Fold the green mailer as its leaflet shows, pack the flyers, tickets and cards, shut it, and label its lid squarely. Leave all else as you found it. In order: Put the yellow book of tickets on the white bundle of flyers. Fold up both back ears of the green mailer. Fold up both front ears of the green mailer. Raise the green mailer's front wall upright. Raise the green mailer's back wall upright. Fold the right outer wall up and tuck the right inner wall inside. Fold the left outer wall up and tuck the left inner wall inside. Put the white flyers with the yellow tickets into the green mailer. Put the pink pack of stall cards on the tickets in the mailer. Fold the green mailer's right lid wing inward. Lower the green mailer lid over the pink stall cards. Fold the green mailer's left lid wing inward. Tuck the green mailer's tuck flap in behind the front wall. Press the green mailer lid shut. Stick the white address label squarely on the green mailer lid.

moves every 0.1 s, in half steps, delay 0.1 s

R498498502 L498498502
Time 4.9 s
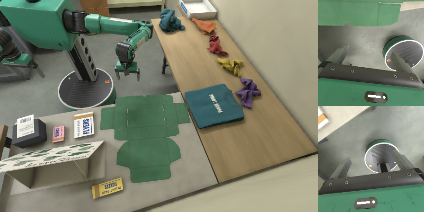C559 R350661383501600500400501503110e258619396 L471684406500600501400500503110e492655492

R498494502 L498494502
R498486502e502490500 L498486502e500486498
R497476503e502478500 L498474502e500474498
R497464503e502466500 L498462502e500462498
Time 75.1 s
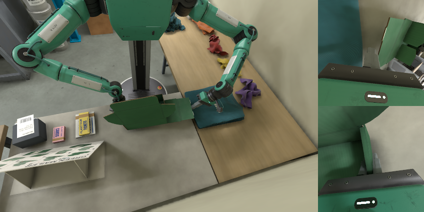C559 R473710346527585455404524488009e375622375 L569697368442581492420442489000e640627453

L469458497
L469444499
R500500502496500501500 L471444498500500498500
R500500500497500505500 L471452498501500496500
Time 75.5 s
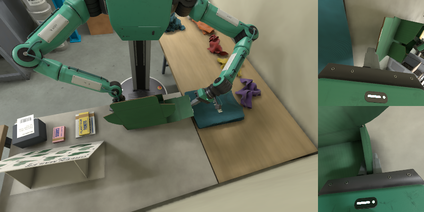C559 R473710346527585455404523487009e375622375 L563687367443582492419442489000e640625452

R500500500496500511500 L469468497500500492500e494492471
R502500500495500513500 L469482497501500487510e493492467
R502500502495500515500 L469492497503500485500
R502500502495500515500e537492482 L469496497502500483516
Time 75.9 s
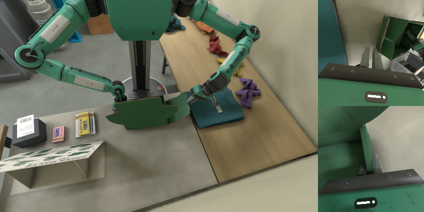C559 R473710346518587454402514487009e380621372 L557683367450586493415449488010e639623446

R502500502496500517500 L469502497502500481500
R502500502495498515500 L469504497502500481515
R500502502495498513500 L467506497502500481500
R500502502496498511500 L465502498502500481515
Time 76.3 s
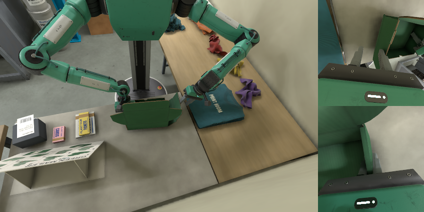C559 R474710346508588453401503487009e387619369 L551684366462592495408462488040e635624437

L462494496502500481500
R498500500496500501500 L458488495502500481510
L458488495504498481500
L462492496502500483500
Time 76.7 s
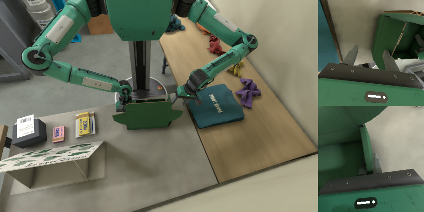C559 R474710346506588453401500487009e388619368 L543682365475597496404475487065e628625425

L477496499502500489500
hold
L498498502
hold
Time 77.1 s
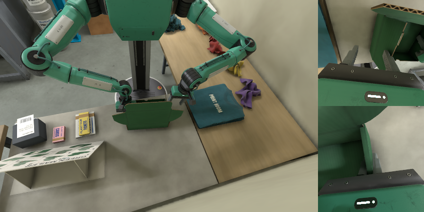C559 R474710346506588453401500487009e388619368 L540682364480598497403480487065e626624421

L494500499498500498513
L477510491486500493500
L459522482476500485511
L456532479469498482500
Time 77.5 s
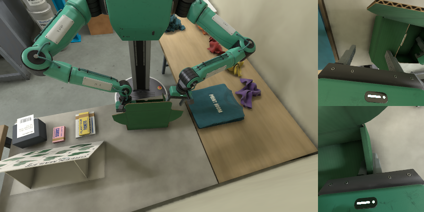C559 R474710346506588453401500488009e388619368 L536684362485598489402484489079e623626418

L466538477467496481500e466518467
R500500502 L474540477468496483500
L479540478466498485496
L481540480466496485500
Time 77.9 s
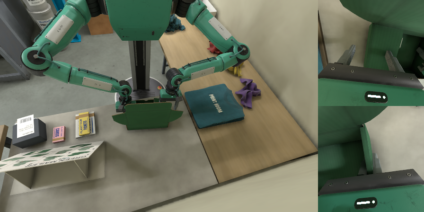C559 R474710346506588454401500488009e388619368 L529693357497594465401493489076e616631413

L486536481468496486490
L487534488481496488500
L493534495494496489489
L500534500498496492500
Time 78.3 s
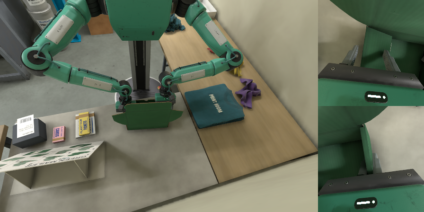C559 R474710346506588453401500488009e388619368 L527700354506588452401500487055e611637410

L507534503501496496488
L511532504502498498500e496508501
L509528504502500500492
L511518504500500500500
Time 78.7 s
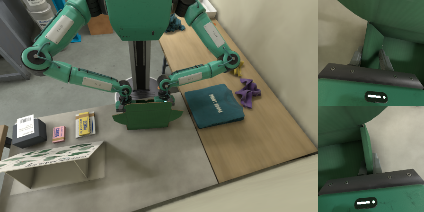C559 R474710346506588454401500487009e388619368 L528706355508587452401502486035e610639411

L509512504500500498488
L511504502
L509502502501498496490
L509500502502498498490
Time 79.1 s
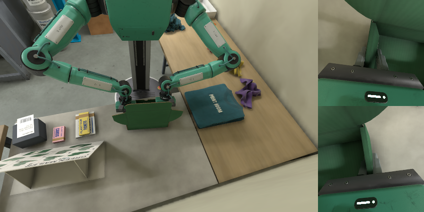C559 R474710346506589454401500487009e388619368 L530707355507587452401501487024e611640412

L509500502500500500490
L507496503499504506490
L504494501499510513490
L500492502499512515492
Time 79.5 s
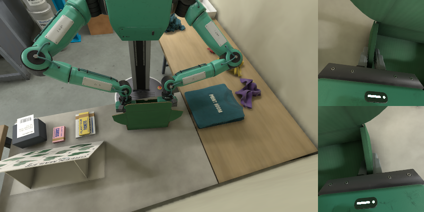C559 R474710346506588454401500487009e388619368 L531707355499587451401493490013e616639416

L498492502499510515494
L497490503499504504500
L497492503502498491500
L497494503503494487500e480494474
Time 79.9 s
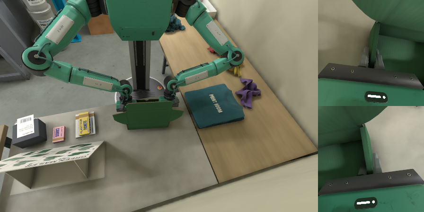C559 R474710346506588453401500488009e388619368 L531707355501587451401495490011e615639416

L498496502503492487500
L500496502502494491500
hold
L500498502500498500497
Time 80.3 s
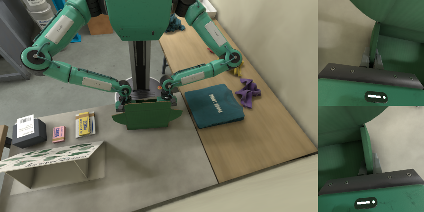C559 R474710346506588453401500487009e388619368 L531706355508587452401502486009e612639413

hold
hold
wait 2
L500512500500500500500
L500524500500500502500
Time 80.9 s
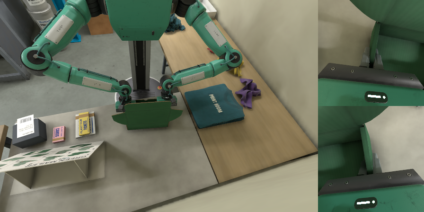C559 R474710346506588453401500487009e388619368 L531707355507587452401501487009e613639413

L500532502
L501542504
L501552504502498498507
L501558504
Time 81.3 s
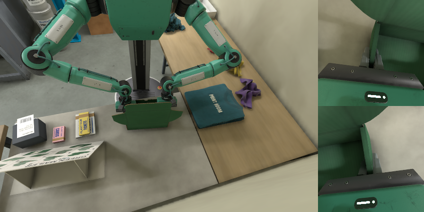C559 R473710346506589454401500487009e388619368 L531709355507587452401501488010e612640413

L502548502500498500500
hold
hold
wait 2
R500500500500500500500 L500500500500500500500
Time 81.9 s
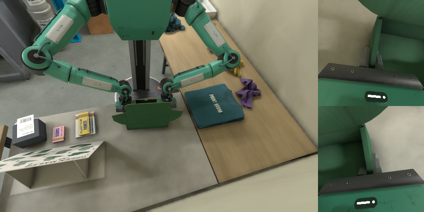C559 R473710346506588454401500487009e388619368 L531711355506588453401500488009e612641414

hold
R500500500
hold
hold
R498498502 L498498502500500500500
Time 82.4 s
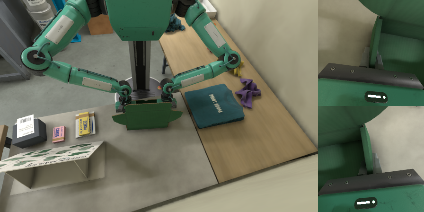C559 R473710346506589454401500488009e388619368 L531712355506589454401500488009e612641414

hold
hold
R500498502 L500498502
R500498502500500500517 L500498502500500500517
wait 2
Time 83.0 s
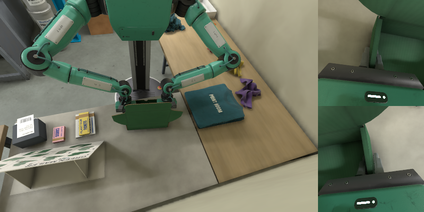C559 R473710346506589454401500488026e388619368 L531711355505589455401500488027e612641414

hold
R500496500498500500500 L500496502498500498500
R502460500494498499500 L500472500493498497500
R502418502e487458499 L500442502
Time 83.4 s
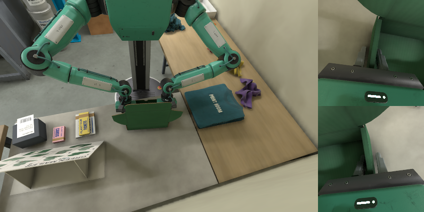C559 R474707345506588453401500487026e387618368 L531709355507588453401501487026e612641414

R497396503e479434498 L500412502
R486400501502500502534 L502396502498502500503
R457428501511498502500 L511404506495514503500e536450513
R425458502519496504540 L523422511491528506500e558446540
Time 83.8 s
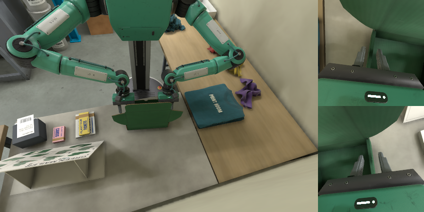C559 R468687346506590457401500486070e380605370 L533688356502586450400499494029e617632414

R394482503524494505540 L538444516488544511500
R379498500528492506531 L547458520485556514506
R372508493530492506500 L554466523481562514500
R374512487530492506500e429482559 L554468523481562514503
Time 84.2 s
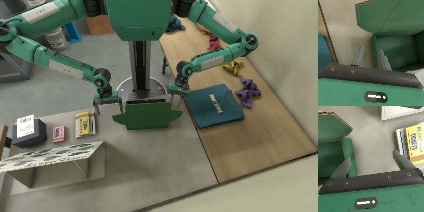C559 R446687345505596473402499480109e360600383 L542680359477580445405492529035e635621435

R387514482526494507500 L549472518483556514500
R403514478524494507500 L540474514484550512500e532446571
R413514478522494505500 L533476509486546511500e521454549
R428516481517496504500 L524470497486542509500e510470526
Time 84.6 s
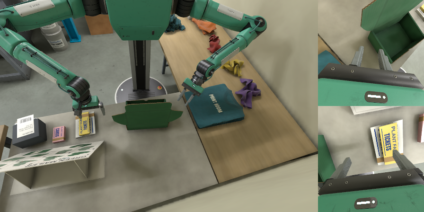C559 R424690341502600491403500476109e351598391 L551675362449571451423489563038e643610452

R444520488513496503500 L516466488486540509500e505488513
R451524490511496504500 L511464485488540509500e498514502
R466538493507498503500 L506456470486548511500e493538485
R485552497 L496442454483558514500e481548453
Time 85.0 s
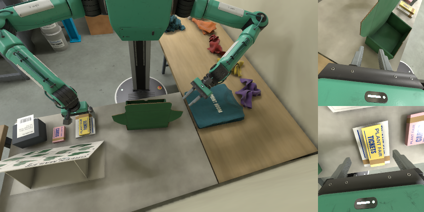C559 R414696339500600500404500474109e349600393 L554667358431563463446491584038e643612453

R496544501 L491432441479564515500e471542424
R500518500 L489430439479564515500e464532410
R500500502500500500500 L491450461486544511500
L495476487493518506500
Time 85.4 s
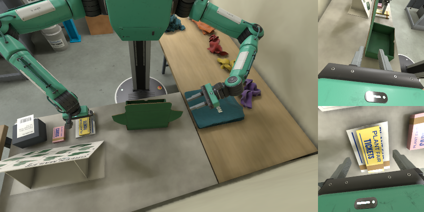C559 R413702338500600500404500474109e351603391 L552655346415551488485499599038e637619438

hold
hold
hold
hold
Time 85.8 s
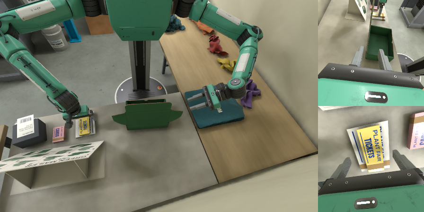C559 R414701339500600500404500474109e350602391 L552654346414550488487500599038e637619438

R498500500
R497500503 L498502502
hold
hold
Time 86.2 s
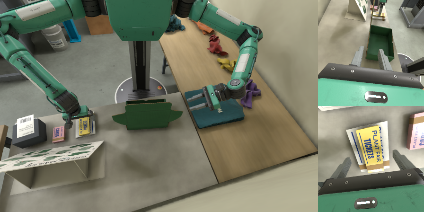C559 R413702339500600500404500474109e350603392 L552655346414551488487500599038e637619438

hold
R498516500500498500500
R498532498 L500498502
R498534500
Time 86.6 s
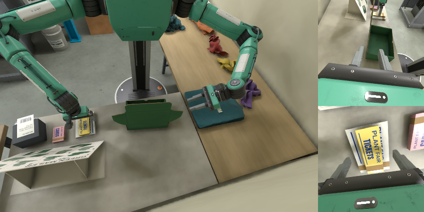C559 R413705338500600500404500473109e351604391 L552655346415551488486500599038e637619438

R500526500e513506487
R500522502
R500522502
R498518502
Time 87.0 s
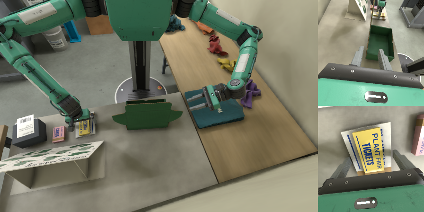C559 R413711338500600500404500473109e353606389 L552655346415551488486500599038e637619438

R498510502
R500504502
R500500502
hold
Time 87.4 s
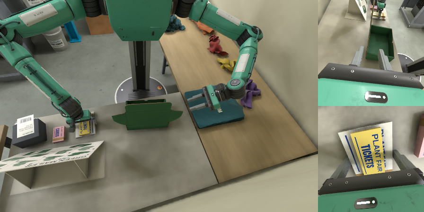C559 R413712338500600500404500473109e353607389 L552654346415551488486500599038e637619438

R498498502500500500491
hold
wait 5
R501496504
hold
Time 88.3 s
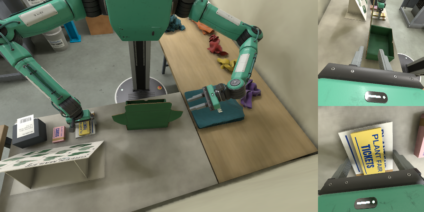C559 R413712338500600500404500473104e353607389 L552655346415551488486500599038e637619438

hold
R498496500
R498490500
R502456502500498500500
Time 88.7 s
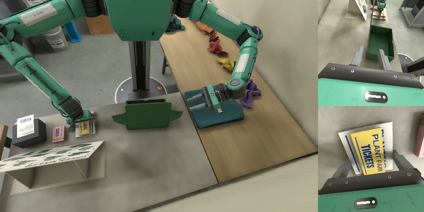C559 R413712338500600500404500473104e353607389 L552655346415551488486500599038e637619438

R510422506500494500500
R529412518500482500500
R550420532500466500500e507466494
R573432541500450500500e520466481
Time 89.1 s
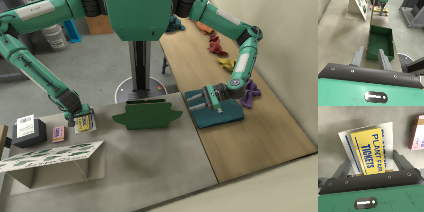C559 R418696342500600500408500460104e351600391 L552654346415551488486500599038e637619438

R590442546500442500500e536474468
R600458546500438500500e550482456
R607468538500436500500e564488447
R611484529502436500500e581496439
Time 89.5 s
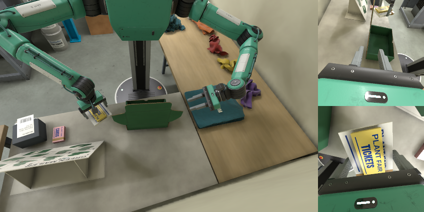C559 R439687350500600499435499424104e360595383 L552655346415551488486500599038e637619438

R615492520502438500500e595496436
R618498517500438498500e603500438
R618498517500438498500e601508447
R619498519500438498500e606508452
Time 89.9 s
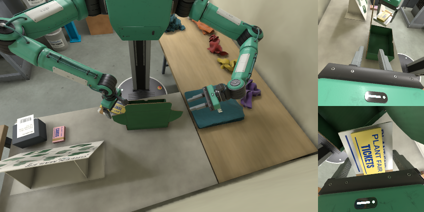C559 R464686354500600500476500403104e380595370 L552655345414550488486500599038e636618438

R619498519500440500500e612510459
R620496517500452500500e613508465
R616502517500468500500e613512473 L498500502
R604506516500484498500
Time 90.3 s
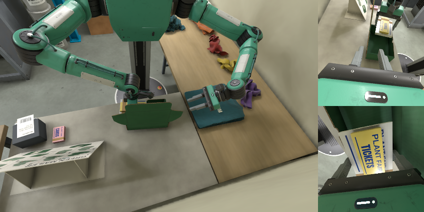C559 R490687357499600500511500401104e404597362 L553654345414550488486500599038e637619438

R582526517
R547550510
R517572504
R498584502e523554501
